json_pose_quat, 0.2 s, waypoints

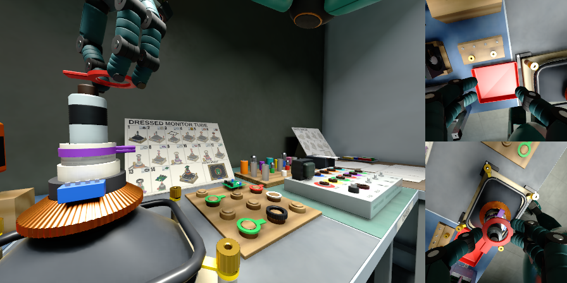R 356 79 265, 0 0 -100, -57 -82 0, 37, tips 0 -27 145, 12 28 146, -12 27 146. L 345 333 228, 0 0 -100, 17 -99 0, 53, tips 0 36 145, 12 -34 146, -12 -35 147. Base. Head -7 2. Camera 183 -11 196, 99 -12 -4, -12 -99 0
{"right": {"position": [0.356, 0.079, 0.265], "rotation": [0.001, 0.954, -0.299, 0.002], "gripper": 0.037, "thumb": [0.000, -0.027, 0.145], "index": [0.012, 0.028, 0.146], "middle": [-0.012, 0.027, 0.146]}, "left": {"position": [0.345, 0.333, 0.228], "rotation": [0.000, 0.997, 0.083, -0.002], "gripper": 0.053, "thumb": [0.000, 0.036, 0.145], "index": [0.012, -0.034, 0.146], "middle": [-0.012, -0.035, 0.147]}, "base": [0.000, 0.000, 0.000], "head": [-0.121, 0.036]}

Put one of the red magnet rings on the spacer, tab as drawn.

{"right": {"position": [0.341, 0.092, 0.261], "rotation": [0.000, 0.962, -0.274, 0.002], "gripper": 0.023, "thumb": [0.000, -0.018, 0.143], "index": [0.012, 0.020, 0.145], "middle": [-0.012, 0.021, 0.145]}, "left": {"position": [0.346, 0.334, 0.228], "gripper": 0.054, "thumb": [0.000, 0.035, 0.145], "index": [0.012, -0.034, 0.147], "middle": [-0.012, -0.034, 0.147]}, "head": [-0.110, 0.052]}
